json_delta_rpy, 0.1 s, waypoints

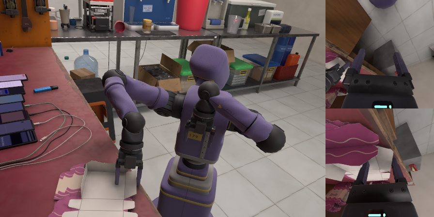R 446 -180 829, 34 9 -94, -34 94 -4, 52. L 277 -7 915, 0 0 -100, 0 100 0, 68. Camera 993 -4 1400, -86 -16 -48, -25 96 12

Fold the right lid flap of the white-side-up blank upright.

{"right": {"position": {"x": 1.6, "y": -4.2, "z": 0.0}, "rotation": {"roll": 8.2, "pitch": 3.2, "yaw": 0.0}, "grip": 0.67}, "left": {"position": {"x": 0.8, "y": -0.3, "z": 0.4}}}
